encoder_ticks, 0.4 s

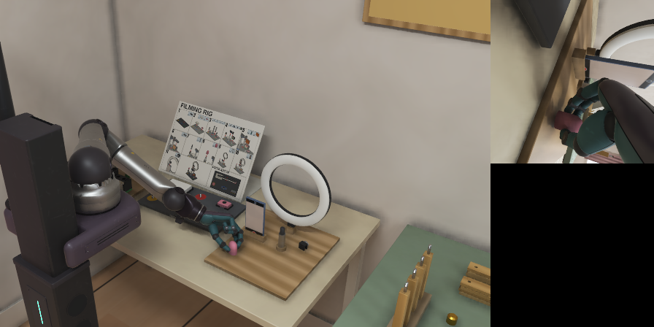R joints -50 99 -52 122 17 -15 30, 378 -237 776, -27 -76 -59, 94 -33 0, 20, tips 15 29 124, 23 65 125, 6 65 125, -10 42 56, -22 41 51. Torso joints 703. Base. Camera -679 -1016 1781, 72 50 -47, 58 -81 2
1484,3179,1459,3438,2245,1876,2387,20,15,29,124,23,65,125,6,65,125,-10,42,56,-22,41,51,703,0,0,2048

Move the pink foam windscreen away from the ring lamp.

1485,3181,1460,3436,2247,1875,2387,6,16,32,123,23,63,125,6,63,124,-10,42,56,-21,41,51,703,0,0,2048
